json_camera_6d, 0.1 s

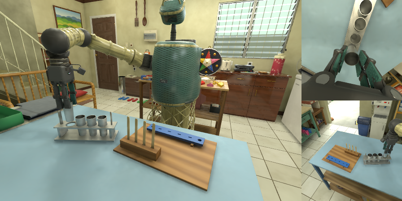R -343 7 593, -2 95 32, -1 32 -95, 35. Camera 363, 1 -95 -32
{"arm": {"position": [-0.343, 0.007, 0.593], "rotation": [1.000, 0.017, -0.003, -0.008, 0.318, -0.948], "gripper": 0.035}}

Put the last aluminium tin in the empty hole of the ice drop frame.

{"arm": {"position": [-0.342, 0.019, 0.596], "rotation": [1.000, 0.017, -0.003, -0.008, 0.319, -0.948], "gripper": 0.031}}
